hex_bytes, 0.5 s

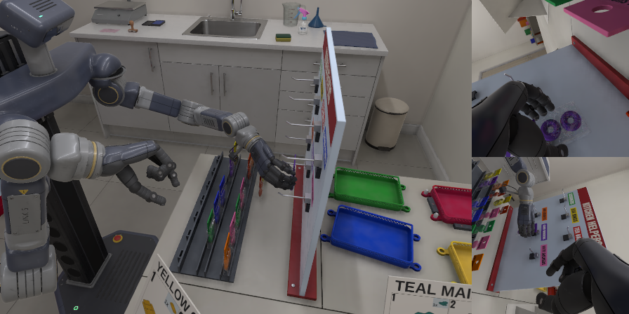R -130 405 438, 59 80 -11, 47 -23 86, 16, tips 15 25 125, 15 68 126, 7 44 74, -10 41 66, -21 39 60. L 159 616 717, 91 38 -17, 19 -2 98, 53, tips 15 -13 125, 21 -80 126, 4 -81 125, -12 -80 121, -28 -78 109. Base. Camera 788, 0 60 80, 100 0 0

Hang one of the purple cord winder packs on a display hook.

800800800800800800D578008008008008008008008008008008008008008008007F67FD8777FF80A8059A28008008008008008008008008007FC7FC80380E7F6800800800800
